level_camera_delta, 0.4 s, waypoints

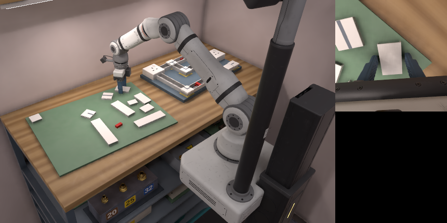R -197 841 1275, 0 100 -1, 16 1 99, 54. Base. Camera 1744, 2 61 79, 100 -4 0

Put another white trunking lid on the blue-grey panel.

R501500500500500500478
